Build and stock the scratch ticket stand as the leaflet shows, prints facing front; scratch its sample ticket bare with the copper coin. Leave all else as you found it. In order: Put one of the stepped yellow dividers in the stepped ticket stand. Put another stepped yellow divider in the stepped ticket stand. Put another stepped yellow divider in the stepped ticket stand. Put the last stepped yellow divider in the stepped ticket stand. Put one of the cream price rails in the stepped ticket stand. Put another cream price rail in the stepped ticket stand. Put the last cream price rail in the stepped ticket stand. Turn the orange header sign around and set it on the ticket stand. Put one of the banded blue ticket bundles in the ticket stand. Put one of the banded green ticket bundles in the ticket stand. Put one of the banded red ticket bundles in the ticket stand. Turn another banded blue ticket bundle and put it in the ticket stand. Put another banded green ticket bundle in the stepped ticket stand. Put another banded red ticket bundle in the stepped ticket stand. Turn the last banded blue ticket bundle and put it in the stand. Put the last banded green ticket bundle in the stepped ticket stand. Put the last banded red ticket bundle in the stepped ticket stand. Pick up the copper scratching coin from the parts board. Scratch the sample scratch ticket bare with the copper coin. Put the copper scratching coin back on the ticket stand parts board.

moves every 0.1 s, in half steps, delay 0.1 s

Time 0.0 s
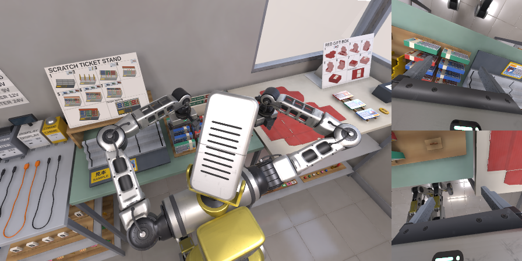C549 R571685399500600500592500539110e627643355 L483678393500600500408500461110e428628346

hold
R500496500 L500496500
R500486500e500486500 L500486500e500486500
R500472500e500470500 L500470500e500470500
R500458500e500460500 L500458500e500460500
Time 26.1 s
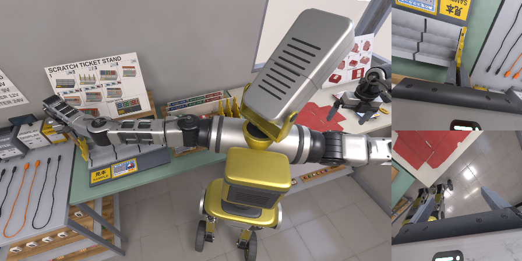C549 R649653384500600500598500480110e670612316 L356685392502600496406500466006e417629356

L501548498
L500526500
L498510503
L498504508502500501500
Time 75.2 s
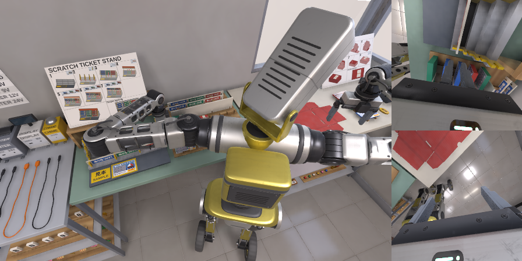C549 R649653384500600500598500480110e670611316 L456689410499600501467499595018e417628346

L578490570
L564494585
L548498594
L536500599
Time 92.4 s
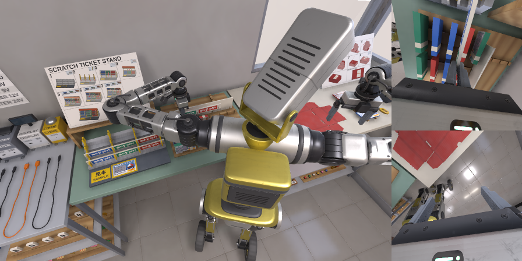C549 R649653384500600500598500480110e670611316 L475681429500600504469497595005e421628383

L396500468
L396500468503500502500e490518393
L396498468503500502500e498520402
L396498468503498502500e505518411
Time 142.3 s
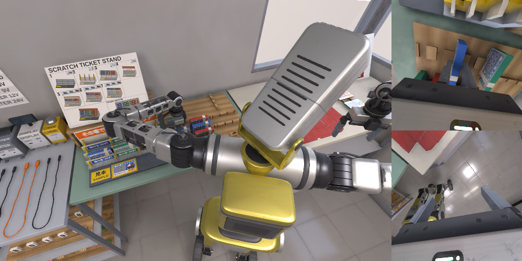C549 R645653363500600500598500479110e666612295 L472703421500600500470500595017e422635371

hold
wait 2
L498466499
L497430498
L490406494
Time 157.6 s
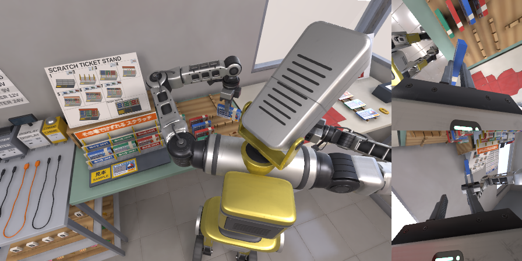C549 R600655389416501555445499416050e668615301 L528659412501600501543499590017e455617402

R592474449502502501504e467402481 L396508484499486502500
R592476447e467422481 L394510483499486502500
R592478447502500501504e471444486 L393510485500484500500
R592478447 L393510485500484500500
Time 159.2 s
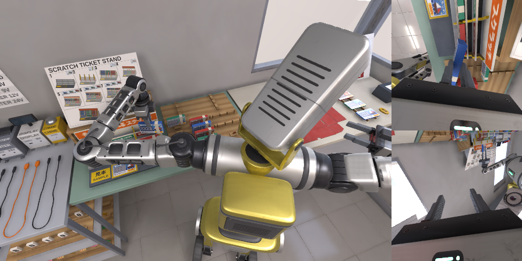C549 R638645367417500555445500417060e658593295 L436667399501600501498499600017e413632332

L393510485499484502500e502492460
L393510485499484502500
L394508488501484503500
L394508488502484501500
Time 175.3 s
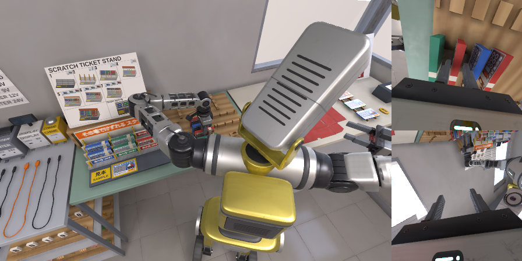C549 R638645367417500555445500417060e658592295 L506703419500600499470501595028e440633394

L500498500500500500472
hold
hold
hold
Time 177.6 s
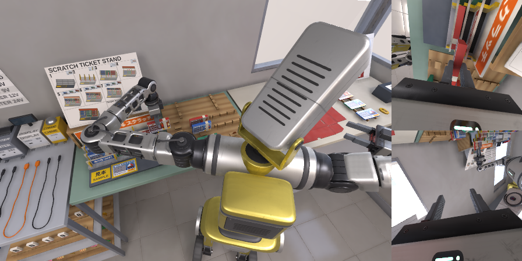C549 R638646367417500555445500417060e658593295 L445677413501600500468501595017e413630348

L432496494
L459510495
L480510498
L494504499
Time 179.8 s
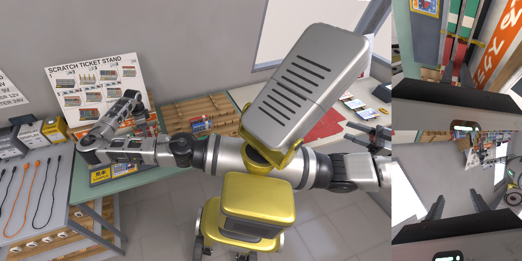C549 R638645367417500555445500417060e658593295 L429691411500600500467500594017e413631340

hold
hold
hold
L500500500500498500510
L500500500500498500505
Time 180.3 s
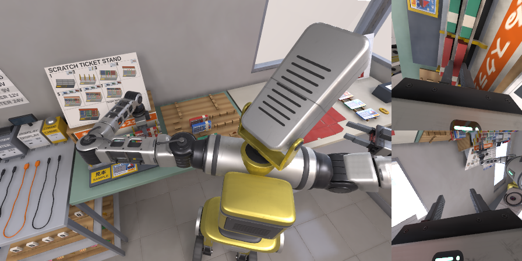C549 R638645367417500555445500417060e658593295 L429692411500600500466500594021e413631340

L500500500500500500500
hold
L503484502
L511454504
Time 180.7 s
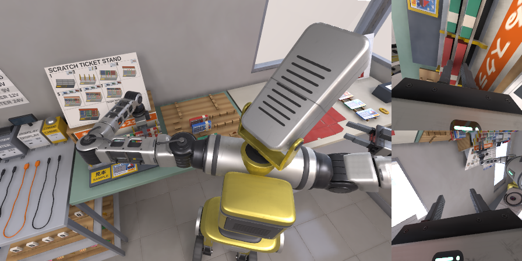C549 R638645367417500555445500417060e658593295 L429690411500600500466500594022e413631340

L535450511
L570476519
L594502526500502500503
L599514529
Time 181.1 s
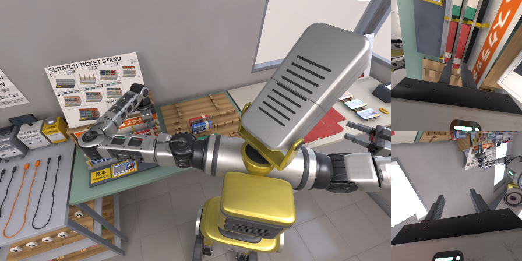C549 R638645367417500555445500417060e658593295 L440684414500600501467499594022e413631345

L599516529500502500505
L600516527
Re500498500 L600514527501502498506e527490578
L597514528e534486577
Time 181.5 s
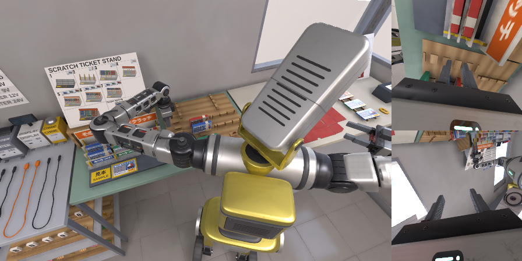C549 R638645367417500555445500417060e658593295 L462688420500600500468500595028e417630360

L597512528
L598516526
L599516529500502500503
L599514529
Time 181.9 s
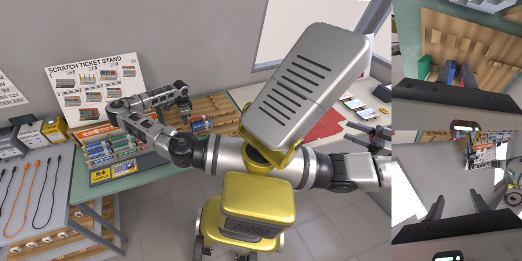C549 R638645367417500555445500417060e658592295 L483691426500600501468499595032e425628378

L589512525
L571510520
L548506513
L522502506
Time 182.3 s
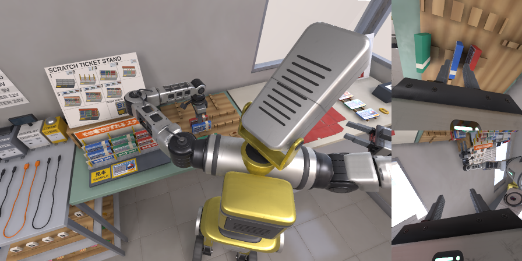C549 R638645367417500555445500417060e658592295 L500693431500600500469500595031e438628392

hold
hold
hold
hold
L498524499498502499497e502504501
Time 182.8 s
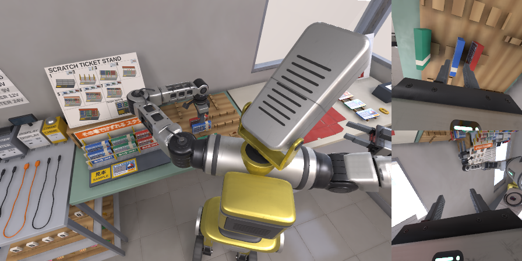C549 R638645367417500555445500417060e658592295 L502693431500600501469499595031e440628394

L497544501e503508502
L499548502498502499500
L500536500
L500520500
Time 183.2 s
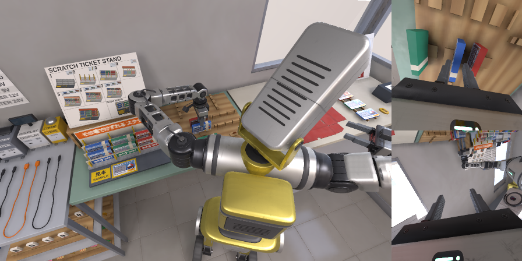C549 R638645367417500555445500417060e658593295 L502702431501600499470501596028e441631395

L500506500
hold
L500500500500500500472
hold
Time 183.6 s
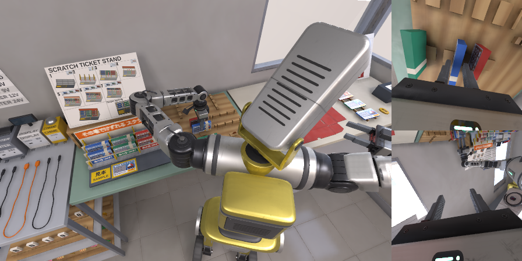C549 R638645367417500555445500417060e658593295 L502703431501600499470501596028e441631395

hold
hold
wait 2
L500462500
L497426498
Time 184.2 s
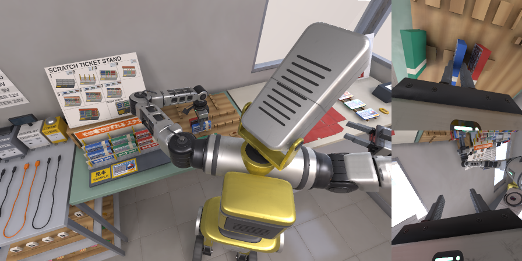C549 R638645367417500555445500417060e658593295 L502703431501600499470501596017e441631395

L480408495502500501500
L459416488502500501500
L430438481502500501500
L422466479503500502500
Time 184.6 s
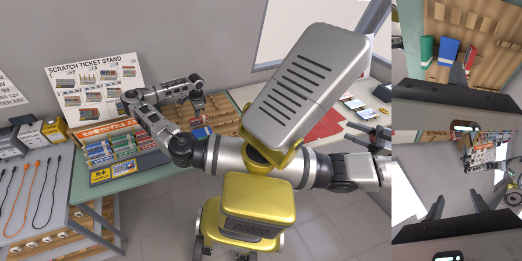C549 R638645367417500555445500417060e658593295 L495684429501600501470499596000e436626390

L455488486
hold
hold
L521522496500500500525
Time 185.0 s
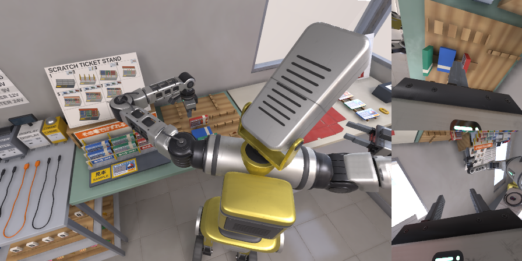C549 R638645367417500555445500417060e658593295 L487681427500600502470498596000e429625383

L540542491498502499540
L554558490497502501540
L559562490497502501536
L553554489498502499500
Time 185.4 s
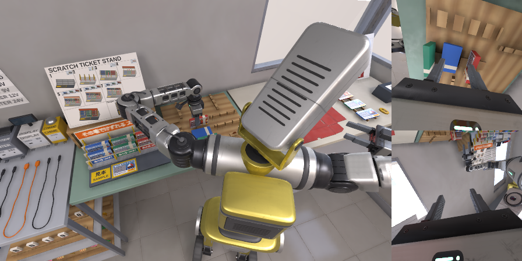C549 R638645367417500555445500417060e658593295 L496691425500600501472499596068e433628387

L540542491498502499500
L521522496
L507508499
hold
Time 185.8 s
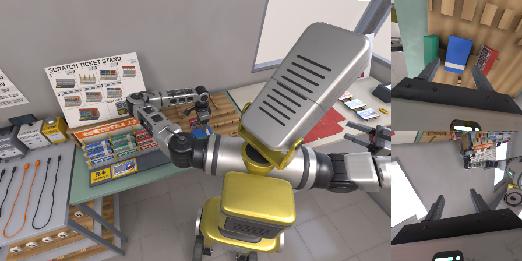C549 R638645367417500555445500417060e658593295 L503698424500600500473500596076e439631393

hold
L500498500
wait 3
L499532502
L501560503
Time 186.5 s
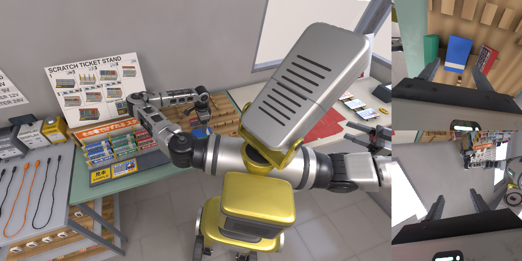C549 R638645367417500555445500417060e658593295 L503699424500600500473500596076e439631393

L500564500e510520506
L500550500e509514505
L500536500e505512503
L501526498e503512502
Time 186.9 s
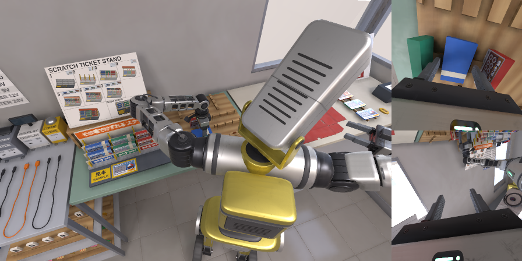C549 R638646367417500555445500417060e658592295 L503711424500600500473500596076e441635394

L500514500e502506501
Le502502501
hold
hold
hold
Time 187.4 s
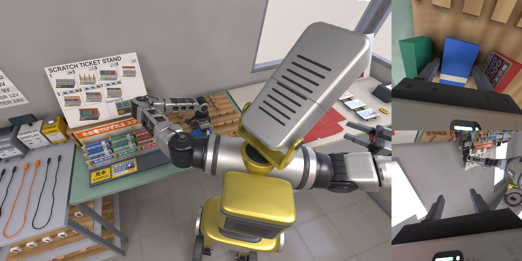C549 R638645367417500555445500417060e658592295 L503714424500600500473500596076e441637394

hold
L500500500500500500460
L500500500500500500460
L500500500500500500460
L500500500500500500490
L500500500500500500490
L500500500500500500490
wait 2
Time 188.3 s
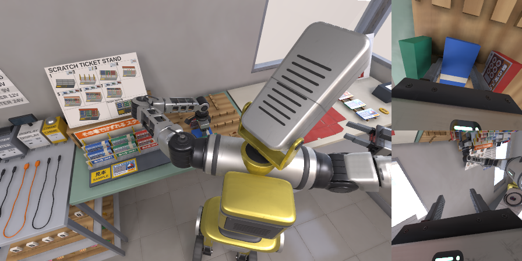C549 R638645367417500555445500417060e658592295 L503714424500600500473500596063e441637394

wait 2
R483504509490500506500 L503468499
R466508520480498511497 L510436499500502500500
R455510527474498517500 L532424496500514500500
R451512530470500520500 L555428492500526500500
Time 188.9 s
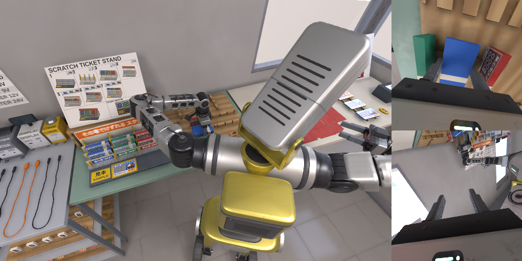C549 R634646370416501555446489417057e658592296 L505705424500600500474500597063e441634394

R450514531469500519500e505500524 L568430490500532500500e544468532
R448512530469498519500 L572432491500532500500
R448512530469498519500 L573434489500532500500
R448512530469498519497 L573434489500532500500
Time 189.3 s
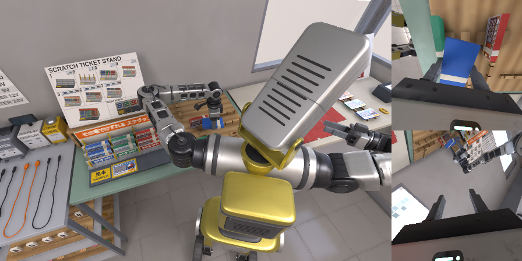C549 R622649377416501554450462422057e660593301 L520690422500600500498500600063e449628400

R449514529469500519500e509512524 L573434489500532500500
R448514530467500518500 L575434490498532499500
R448512530468498516500 L573434489498532499500
R450512531469498517500 L572434491501532498500e568460514
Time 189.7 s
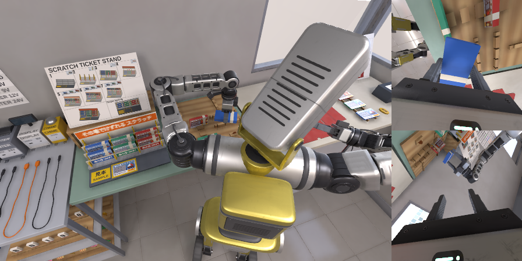C549 R609652384415502552459435436054e663598307 L537674419500600500525500597063e466620407

R451512530469500519500 L573436489501532498500
R448512530469500519497e514532531 L570440490500530500500
R448512530469500519500e511532536 L555462492500524500500
R448514530469498519500e509530544 L537486496501516498500
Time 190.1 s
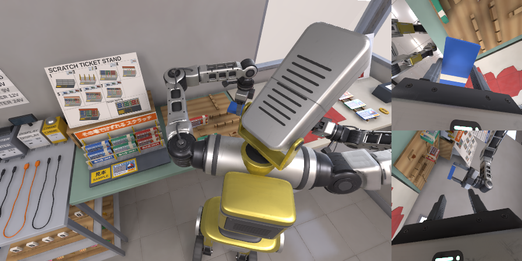C549 R599655390414501551469419450051e666604312 L551663417500600500544500590063e478614408

R448512530469498519500e503522555 L517500498501508498500
R449512533469500517500e498512561
R447512532469500517500e492508567 L500500500
R448512530469498519497e486504573
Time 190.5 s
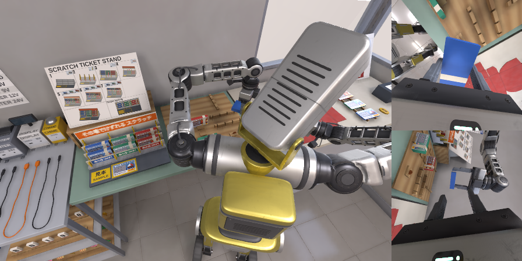C549 R588657397413501550482406471051e667609323 L554662416500600500549500587063e482614408

R450512531469498519500e482504572
R450514531469500517500e479506569
R457512526475500516500e482506556
R468506521481500512500
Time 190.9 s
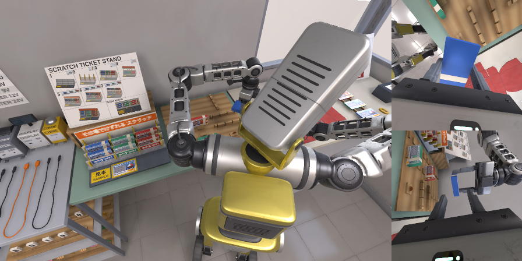C549 R577660403413501549496400494048e663610338 L554662416500600500548499587063e482614408

R469504519490500506500 L500500500
R463502520
R460500521
R462500522e478502538
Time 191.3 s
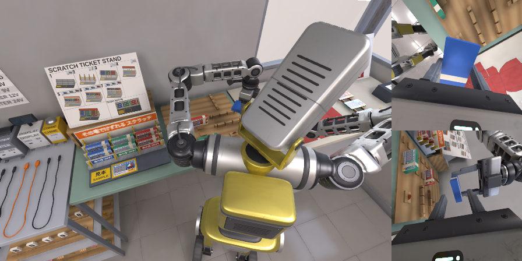C549 R569661408412500548500400500048e659611347 L554662416500600500548499587063e482614408

R465500521e468494544
R466500520500500500460e467488541
R480500511500500500460e479492525
R494500503500500500462
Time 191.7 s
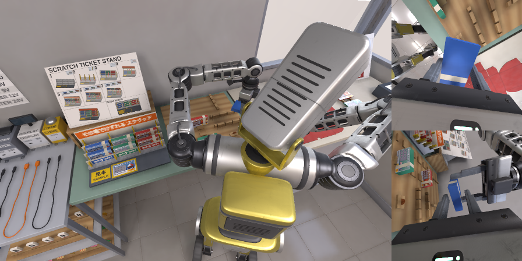C549 R561661412412500548500400500023e653610356 L554662416500600500548500587063e482614408

hold
hold
hold
L500500500500500500515
hold
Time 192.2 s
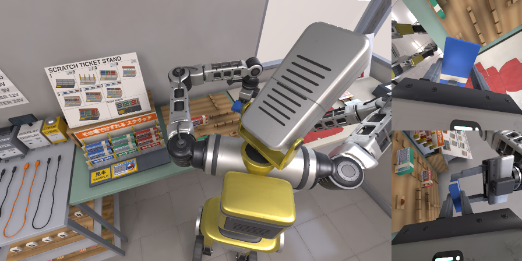C549 R561661412412500548500400500017e653610357 L554662416501600500548499587063e482614408

hold
hold
L500484500
L500454500
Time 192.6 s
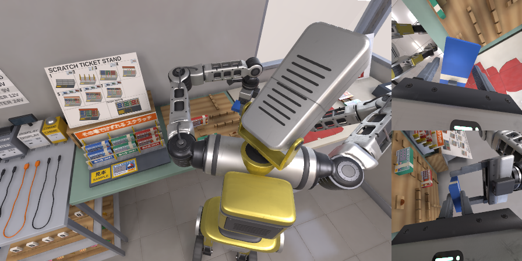C549 R561661412412500548500400500017e653610357 L554661416501600500548499587078e482613408

R500500500480500511500 L500434500
R500500500443500532500 L500434500
R500500500419500546500 L501454498
R500500500411500551500 L500478500
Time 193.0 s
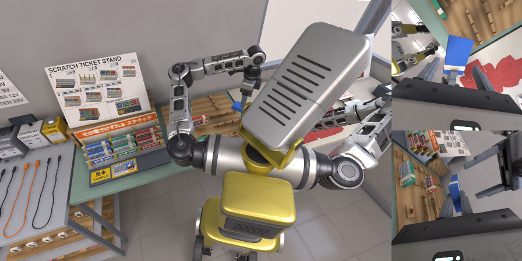C549 R561661412412500548515405528017e652610357 L554649416501600500548499587078e483608407

R500500500408500551500
R500500500407500550500
R500498500408500551500
R500498500409500550500
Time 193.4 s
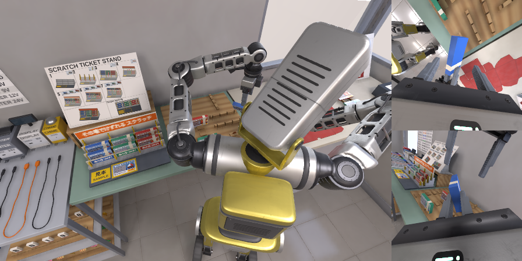C549 R561661412413500548543455578017e652609358 L554647416500600500549499587078e484607407

R500500500430500538500e494492503
R500500500466500520500
hold
hold
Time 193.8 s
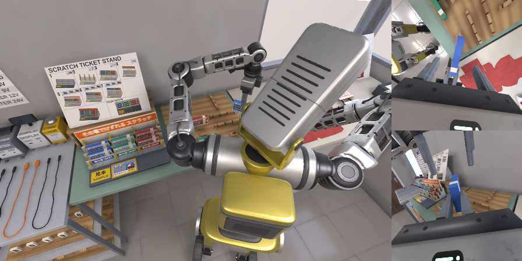C549 R561661412413500549549500587017e651608358 L554648416500600500548500587078e484607407

R500500500500500500500
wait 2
L496492502500500500460
L494484503500500500460
L494488503500500500464
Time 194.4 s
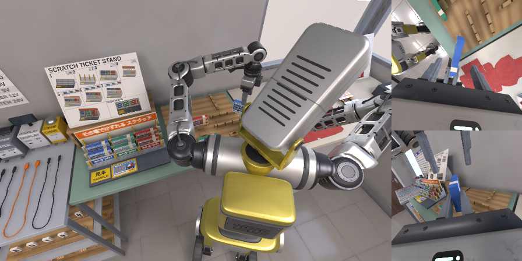C549 R561661412413500549549500587017e651608358 L554646417500600500548500587053e484607407

L497496501
hold
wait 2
L498524499500500500497
L498546499498500499496e488516505
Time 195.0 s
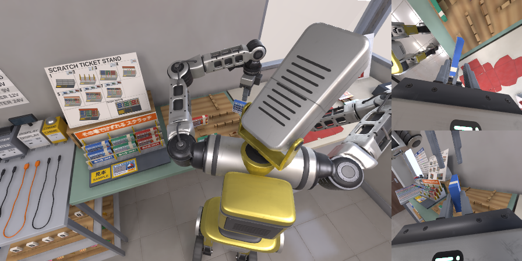C549 R561661412413500549549500587017e651608358 L553645417500600500548500587032e483607407

L498548499
L498538499
L500522500
hold
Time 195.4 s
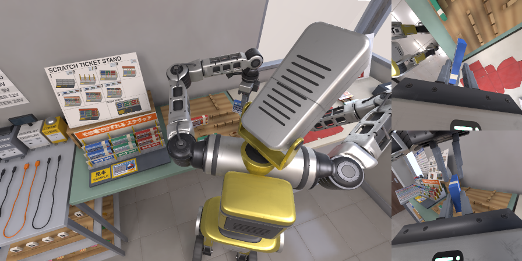C549 R561661412413500549549500587017e651608358 L553654417501600499549500587028e482610408

hold
L500500500500500500472
hold
hold
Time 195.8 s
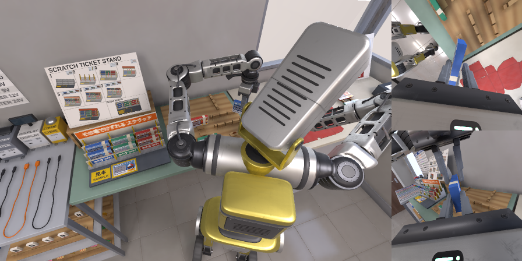C549 R561661412413500549549500587017e651608358 L553655417501600500549500587017e482611408

hold
hold
hold
R500498500500500500517
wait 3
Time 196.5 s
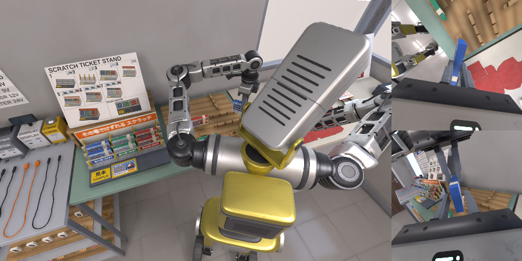C549 R561660412413500549549500587034e651608358 L553655417501600500548500587017e481611408

R514502492
R537502480
R551500471
R551498471
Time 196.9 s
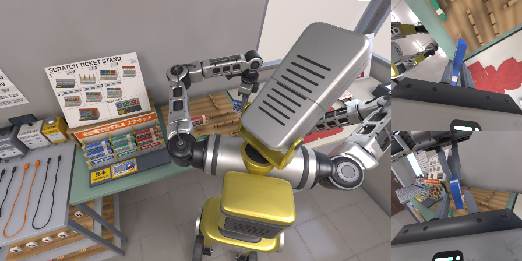C549 R565661410413501549549500587034e653608355 L553656417501600500548500587017e481611408

R535498479
R515500490
hold
hold
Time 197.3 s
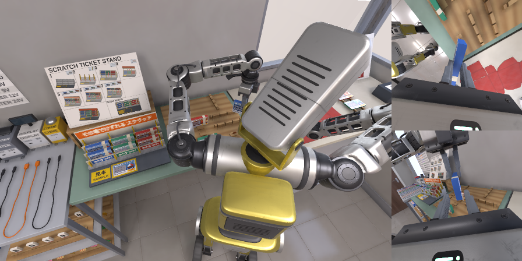C549 R573661406413500549549500587034e657606348 L553655417501600500548500587017e481611408

hold
R531492481500500500503 L465498494503494499500
R565486463500500500507e523478435 L427498491503490499500
R582480450e523472416 L404496487503488499500
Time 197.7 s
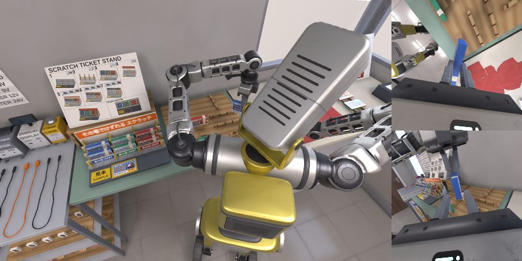C549 R575660405413501549549500587034e659606345 L550656417501600500547499588017e479611407

R588478447502500501511e517468410 L395496486504486500500
R592478444e507464414 L391496486504484500500
R593476442500498500508e495456428 L388496487502486501500
R593476442e485454445 L386496486502486501500
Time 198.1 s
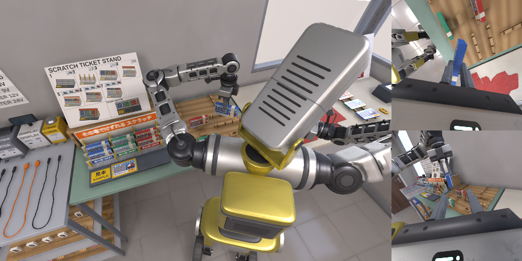C549 R594656393413500549549500587045e662599327 L528655414502600504537496593017e457612402

R594478443500498500504e480456459 L388496487503486502500
R594478443e479464468 L388496487503486502500
R594478443502500501504e483470474 L388496487504484500500
R594478443e487478479 L388498487503484499500
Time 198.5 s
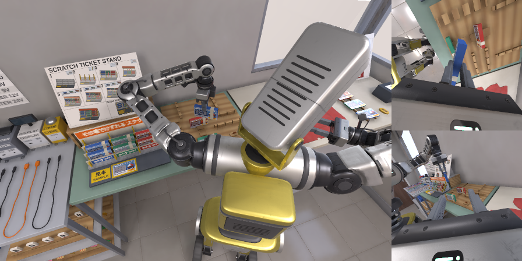C549 R615651381413501549549500587053e658589316 L504654411501600506528494596017e436616388

R592478444 L388498487502486501500
R580480453 L388496487503486502500
R562484464 L388496487503486502500
R534492480 L388498487503484502500
